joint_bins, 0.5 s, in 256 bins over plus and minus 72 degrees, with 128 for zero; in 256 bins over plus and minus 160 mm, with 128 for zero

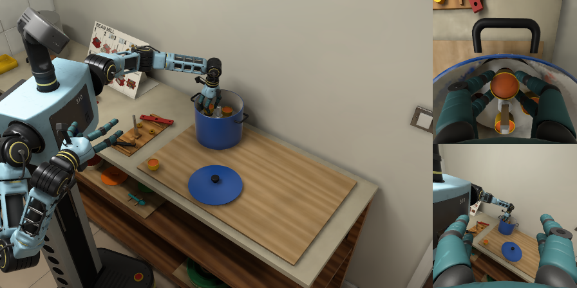R joints 24 38 15 135 129 -80 52, 296 -117 591, -7 99 -10, 96 10 27, 112, tips 19 -66 131, 19 66 131, -19 66 131, -19 -66 131. L joints -5 70 2 68 -113 86 52, 330 637 153, -14 4 -99, 31 95 0, 30, tips 19 23 130, 19 -24 131, -19 -23 130, -19 23 131. Torso joints 901. Base. Camera 934 -869 1363, -26 70 -66, 94 35 0

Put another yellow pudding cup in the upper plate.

128 128 128 128 128 128 128 255 128 128 128 128 128 128 128 128 128 128 128 128 132 125 123 123 126 125 125 35 128 128 128 128 128 128 128 128 128 128 128 128 128 128 128 128
